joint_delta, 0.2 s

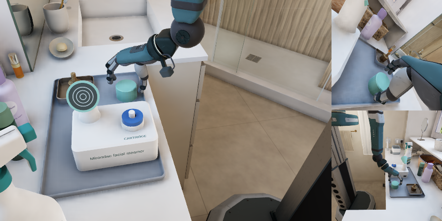R joints 24 88 93 -50 -4, 542 -202 898, 17 -13 -98, 92 -34 21, 69, tips 15 5 124, 24 90 126, 7 88 125. Torso joints 976. Base. Camera 498 416 1344, -8 -75 -66, -100 7 4

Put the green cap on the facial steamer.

R500524475500500495t500505500i500498500m500497500 B500500500
